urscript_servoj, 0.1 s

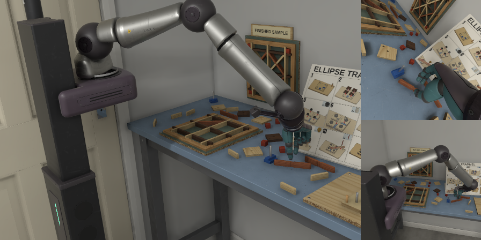R joints 56 78 -7 56 -122 -60 56, 464 -439 930, 6 3 -100, 87 49 6, 20, tips 15 30 125, 24 65 125, 7 65 126, -10 40 66, -21 39 60. Torso joints 888. Base. Camera -475 -1225 1508, 53 78 -35, 81 -59 -8
servoj([0.9848, 1.3677, -0.1148, 0.9812, -2.1308, -1.0429, 0.9721])
rq_move(202)
set_thumb([0.015, 0.030, 0.125])
set_index([0.024, 0.065, 0.125])
set_middle([0.007, 0.065, 0.126])
set_ring([-0.010, 0.040, 0.066])
set_little([-0.021, 0.039, 0.060])
set_torso([0.888])
set_base([0.000, 0.000, 0.0000])

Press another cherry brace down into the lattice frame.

servoj([0.9847, 1.3722, -0.1146, 0.9806, -2.1285, -1.0385, 0.9682])
rq_move(200)
set_thumb([0.015, 0.029, 0.125])
set_index([0.024, 0.065, 0.126])
set_middle([0.007, 0.064, 0.126])
set_base([0.000, 0.000, 0.0001])
